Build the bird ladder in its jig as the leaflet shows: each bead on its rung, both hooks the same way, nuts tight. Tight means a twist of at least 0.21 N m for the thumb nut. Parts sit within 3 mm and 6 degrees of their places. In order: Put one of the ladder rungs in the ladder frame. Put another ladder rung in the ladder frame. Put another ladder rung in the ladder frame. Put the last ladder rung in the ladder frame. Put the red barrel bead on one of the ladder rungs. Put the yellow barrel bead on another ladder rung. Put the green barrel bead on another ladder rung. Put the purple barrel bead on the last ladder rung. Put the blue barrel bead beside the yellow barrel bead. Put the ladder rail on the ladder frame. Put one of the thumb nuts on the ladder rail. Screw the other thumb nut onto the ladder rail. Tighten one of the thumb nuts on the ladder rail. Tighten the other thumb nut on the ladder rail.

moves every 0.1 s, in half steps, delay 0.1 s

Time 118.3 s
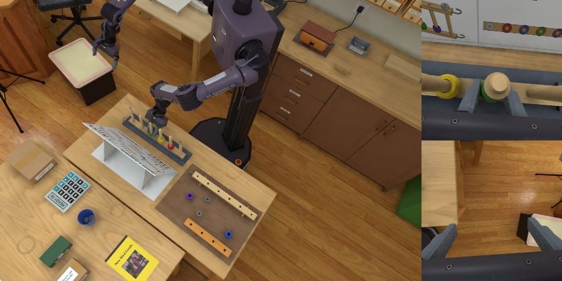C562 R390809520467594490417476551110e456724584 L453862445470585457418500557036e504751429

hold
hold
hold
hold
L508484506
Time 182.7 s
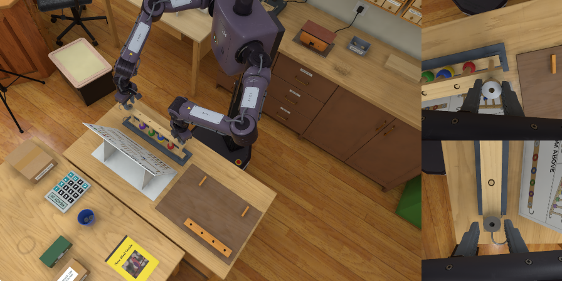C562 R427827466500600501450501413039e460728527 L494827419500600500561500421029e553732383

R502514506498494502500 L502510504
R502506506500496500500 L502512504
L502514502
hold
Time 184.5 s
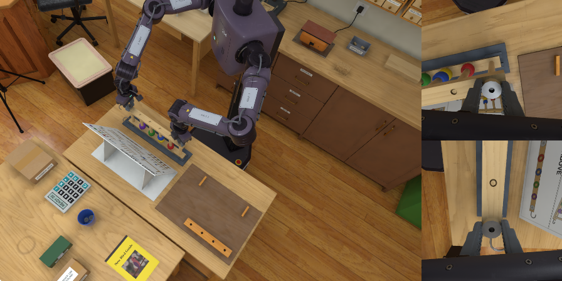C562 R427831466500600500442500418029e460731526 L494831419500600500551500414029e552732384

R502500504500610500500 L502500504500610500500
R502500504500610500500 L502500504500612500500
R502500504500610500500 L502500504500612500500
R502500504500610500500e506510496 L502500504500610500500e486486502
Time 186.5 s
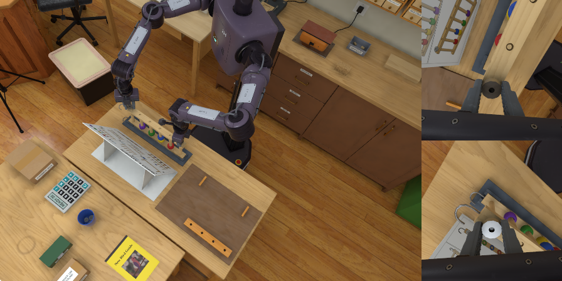C562 R427831465500600500600500494028e460737528 L494831419500600500548500588029e548724385

R502500506500610500500e504504490 L504498500500610500500
R502500506500610500500e504506494 L504498500500608500500
R502500506500610500500e504508492 L502498500500608500500
R502500506500586500510 L502498500498586500510
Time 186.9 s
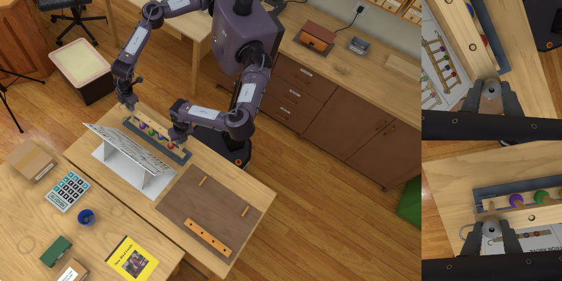C562 R427831465500600500570500429028e460737528 L494831419500600500594500534029e548724385

R502500506500542500509 L502498500498542500508
hold
hold
hold
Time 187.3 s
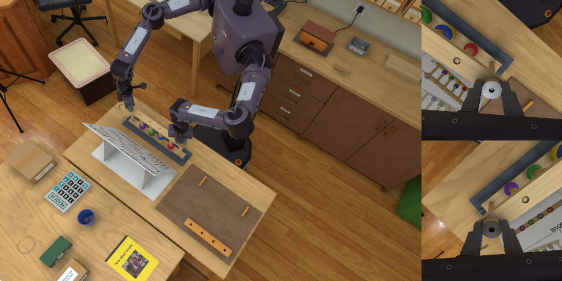C562 R427831466500600500537500407028e460739528 L494831419500600500600500495033e547722385

hold
L500498504
hold
hold
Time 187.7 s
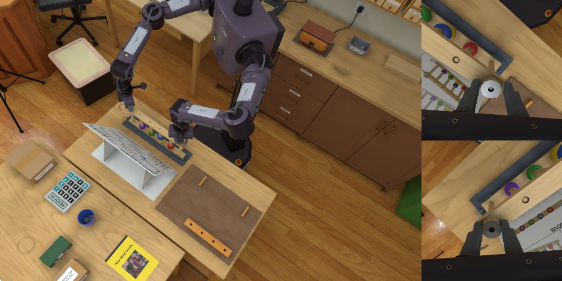C562 R427831466500600500537500407035e460739528 L494831419500600500600500496037e547722385

hold
R504496502500474500500 L502498502500474500500
R504496502500430500500 L502498502500430500500
R504498504500400500500 L502500502500402500500
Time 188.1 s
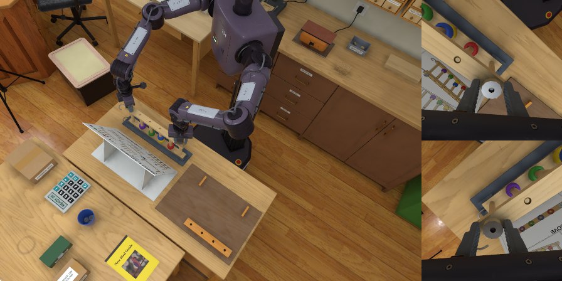C562 R427831466500600500551500414037e460737528 L494831419500600500599500511037e548724385

R504498504500392500500 L502500502500392500500
R502498504498390500500e504472486 L502498504500390500500
R504498504498390500500 L502498504500390500500
R502498504500390500500 L502498502500390500500
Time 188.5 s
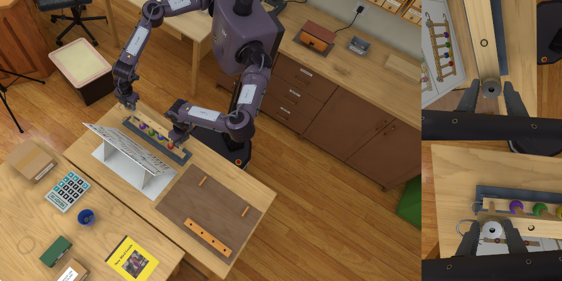C562 R427831466500600500598500479037e460732527 L494831419500600500560500580037e550727384

R502498504500392500500 L502498502500392500500
R502498504498392500500 L502498502498390500500e496510500
R504498506498392500500e504496496 L502498504498390500500
R502498506500390502500e502506494 L500498504500390500500
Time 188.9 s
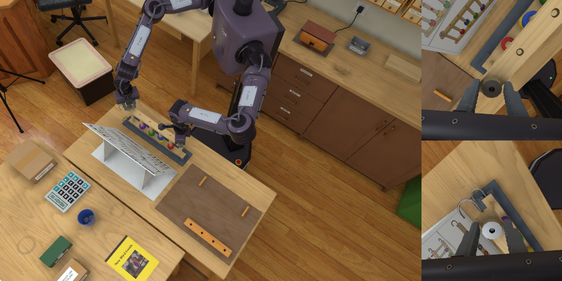C562 R427831466501600500587499549037e461728525 L494831419500600500491500600037e551729384

R502500506500390502500e502506492 L500498504500390500500
R504498502500390500500e504510490 L502498502500390500500
R504498502500392500500 L502500502500392500500
R502500504498392500500e502502494 L502500502500392500500
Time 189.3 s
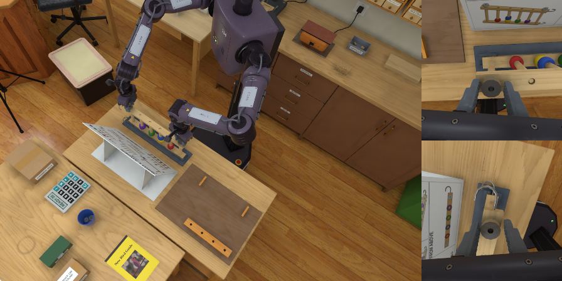C562 R427831466500600500522500598037e461728525 L494831419500600500420500560037e551732384

R502498504498390500500e500508498 L502498502500390500500
R502498506500390500500e502510494 L502498504500390500500
R502498504500390500500e504506490 L502498504498390500500
R502496502500390500500e506506490 L500496502498390500500
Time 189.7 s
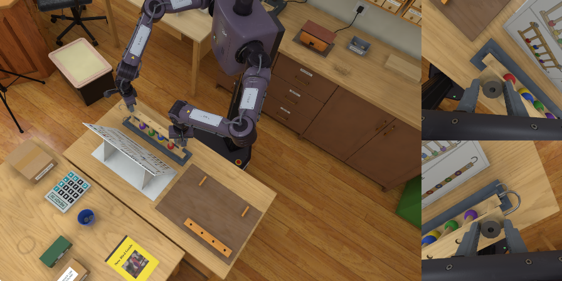C562 R427831466500600500442500582037e461728526 L494832419500600500402500481037e553734383

R502498502500390500500e504508490 L502498502500392500500
R502500504498392500500e502504494 L502500502502392500500
R502498504498392500500e502502496 L502500504500390500500
R502498504500390500500e504506490 L500498504500390500500
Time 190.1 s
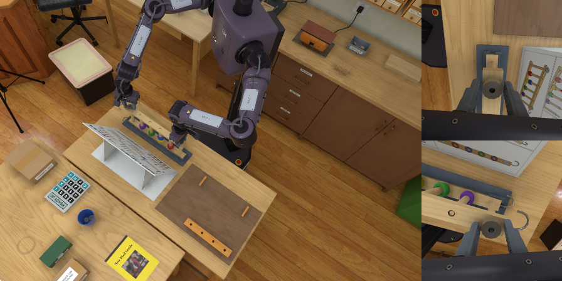C562 R427831466500600500401500512037e461728525 L494831419500600500447500415037e553736383

R504500504500390500500e502504490 L502498504500392500500
R502496502500390500500 L500496502500390500500
R504500504500392500500 L502500502500390500500
R502498504500416500500 L502498502500416500500
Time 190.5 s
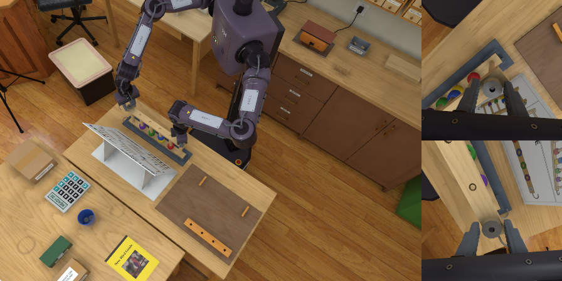C562 R427831466500600500425500434037e461726525 L494831419500600500528500404037e554739384

R502498506500460500500 L502498504500460500500
L502498504500490500500
hold
hold
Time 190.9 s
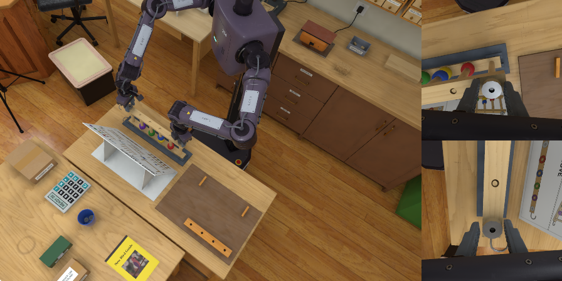C562 R427831466500600500455500411037e462723523 L494831419500600500563500422037e554740384

R502498504500500500463 L502498502500500500463
hold
hold
hold
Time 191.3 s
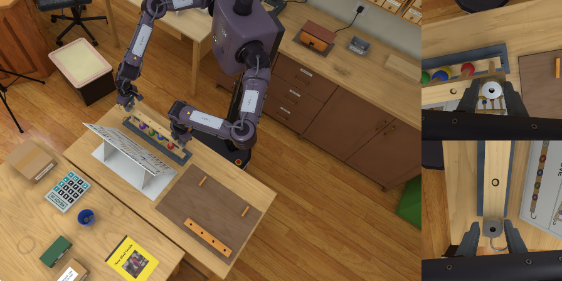C562 R427831466500600500455500411037e462723523 L494831419500600500563500422032e555740384

hold
hold
R504498504500526500500 L500498502500526500500e490494502
R504498504500570500500 L500498502500570500500
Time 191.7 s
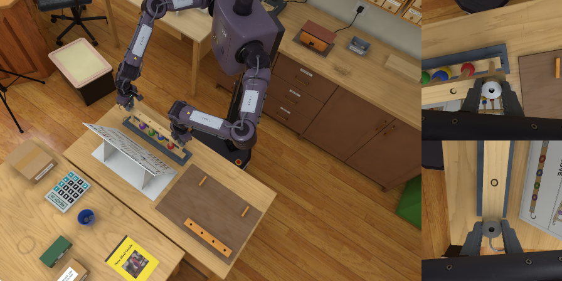C562 R427831466500600500455500411029e462723523 L494831419500600500563500422029e555740384

R504498504500598500500 L500498502500600500500
R504498502500608500500 L502498504500608500500
R502498502500610500500 L502498504500610502500e490488502
R502498502498610500500 L500498504500610502500
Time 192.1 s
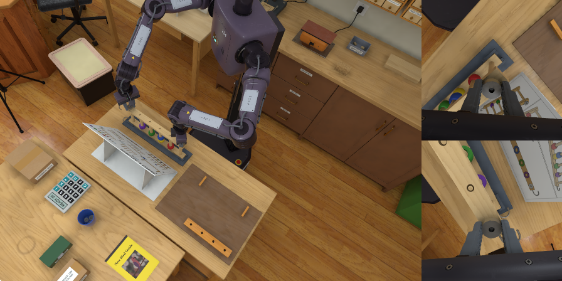C562 R427831466500600501410500457029e461728525 L494831419500600500502500400029e554738384

R502498504500610500500 L500498504500610500500
R502498504500610500500 L500498504500610500500
R502498504500610502500 L500498504500610500500e492486500
R502498504500610502500 L502498504500610500500
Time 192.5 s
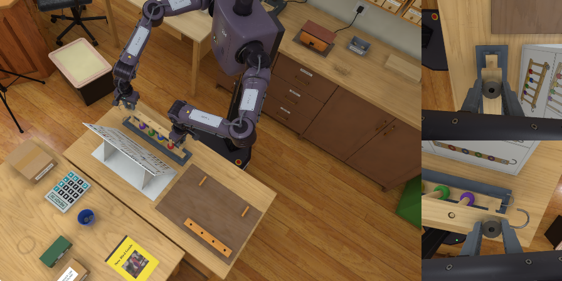C562 R427831466500600500412500548029e460735527 L494831419500600500420500440029e552735384

R502498504500608500500 L502498504500610500500
R502498504500608500500e504508488 L502498504500610500500
R502498504500610500500e504500488 L502498504500610500500
R502498504500610500500e504502490 L502498504500608500500
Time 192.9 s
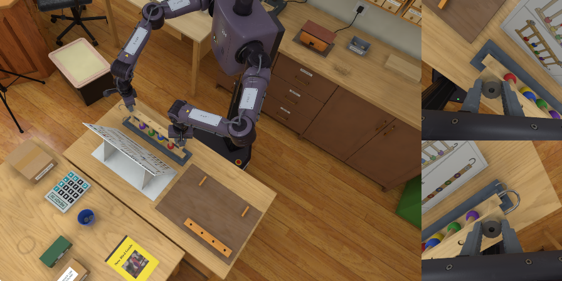C562 R427831466500600500466500594029e460738528 L494831419500600500400500509029e552734384

R502498506502610500500e508502490 L504498504500608500500
R502498506502610500500 L504498504500610500500
R500498506502610500500e508504486 L504498504500610500500e490486502
R502498506502610500500e508496488 L504498504500610500500
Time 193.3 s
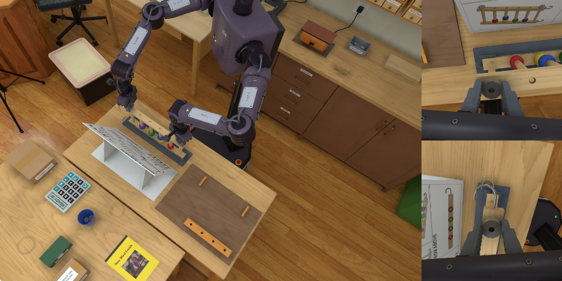C562 R427831465500600500547500588029e460738528 L494832419500600500439500579029e551732384

R502498506502608500500e508500488 L504498504500610500500
R502498508502610500500e506504488 L504498502500610498500
R502498508502610500500e506502486 L504498502500610498500
R502498508500610500500e504500490 L504498502500610500500
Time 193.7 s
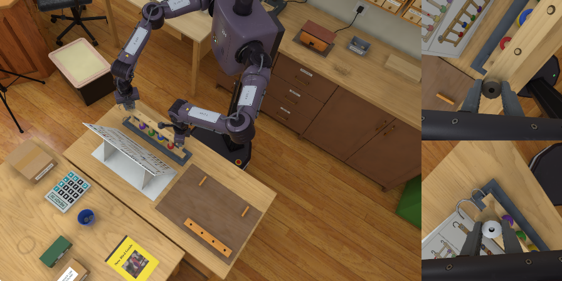C562 R427831465500600500599500514029e460738528 L494832419500600500528500596029e549728384

R502498506500610500500e504504490 L504498502500610500500
R502498506500610500500e504506490 L504498502500610500500
R502498506500610500500e504504490 L504498502500610500500
R502498506500610500500 L502498500500608498500
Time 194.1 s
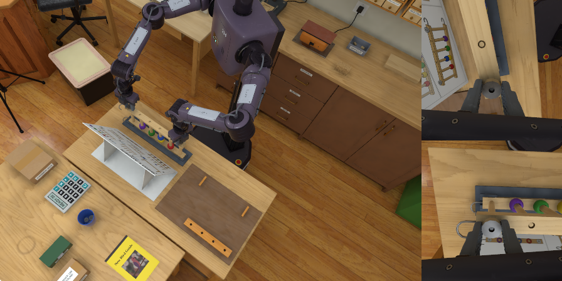C562 R427832465500600500583500444029e460738528 L494832419499600500585500552029e549725384

R502498506500584500510 L502498500500584500510
R504498506500540498509 L502498502498540500508
hold
hold
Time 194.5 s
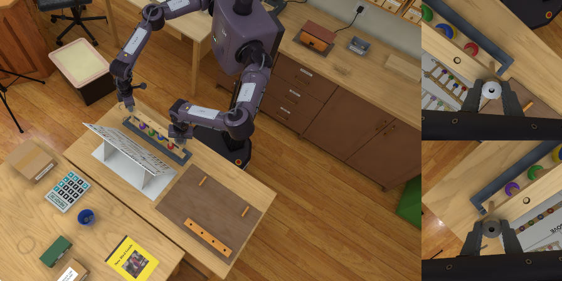C562 R427832466500600500538500407029e460740528 L494832419500600500600500496029e547723385

L502498502500500500500
hold
R502498502500474500500e506486486 L502498502500474500500
R502498502500430500500e505470482 L502498502500430500500
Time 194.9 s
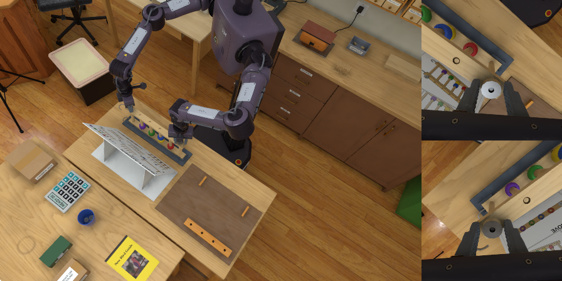C562 R427832466500600500537500407038e460740528 L494832419500600500600500495037e547723385

R504498504500400502500 L502498502500402500500e500516500
R504498504500392500500 L502498504500392500500
R502498506498392500500 L500498504500390500500
R504498504498390500500 L502500504500390500500e498514500
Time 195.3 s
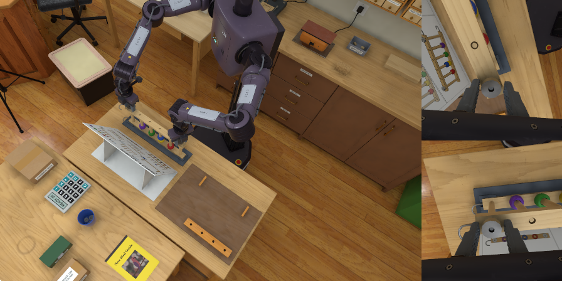C562 R427832466500600501586500449038e460734526 L494831419500600500582500557037e549726384

R502498504500390500500 L500498502498390500500
R504498504500390500500 L502498502498390500500
R504500504500392500500e506500490 L504500502500390500500
R502498504500392500500e502510492 L502498502500390500500e498508498
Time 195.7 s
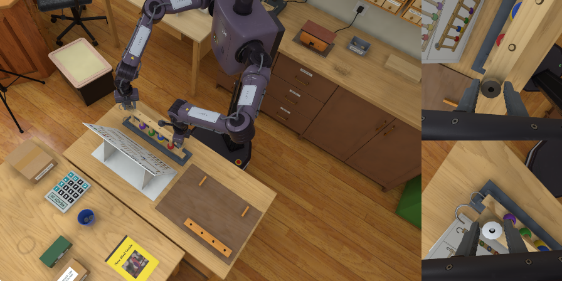C562 R427832466500600500595500530038e461728525 L494832419500600500512500599037e550729384

R502498504498392500500e500508496 L500498504500392500500
R500496506498390500500e502504496 L500496504500392500500
R502498506500390500500e504506490 L502498504498390500500
R504500504500390500500e504506488 L502500502498390500500
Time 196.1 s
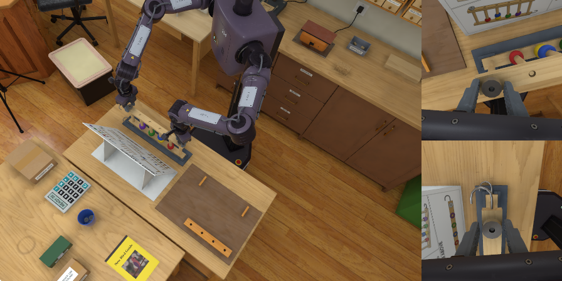C562 R427831466500600500542500591038e461728525 L494832419500600501435500576037e551731384

R504498502498390500500e502504494 L502498502500390500500
R502498502498392500500e504506494 L502498502500390500500
R502498504500392500500e504506490 L500498504500392500500
R502498504500390500500e504506490 L500498504500390500500
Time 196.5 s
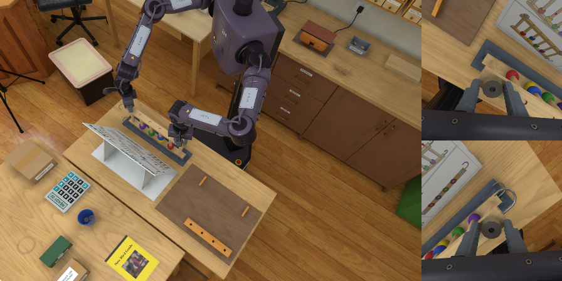C562 R427832466500600500461500592038e461728525 L494832419500600500400500502037e552733384

R502498504498390500500e502504494 L504498502500390500500
R502498504498390500500e502504494 L502498502498390500500
R502500504498390500500e502506492 L502500504500390500500
R504500504500390500500e506510492 L502500504500390500500
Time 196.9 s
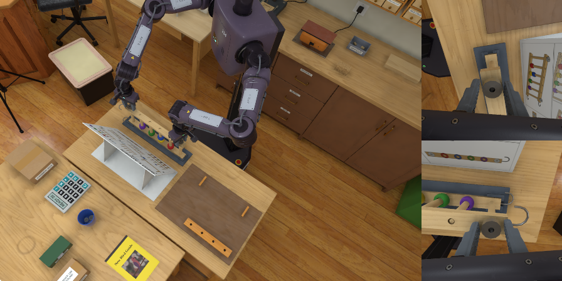C562 R427832466500600500403500522038e461728525 L494832419500600500439500421037e553736383

R502498504500390500500 L502498502500390500500
R502498504498392500500e504498494 L500498502500392500500
R502498504498390500500 L500498502500390500500
R504500504500390500500 L502498504500390500500
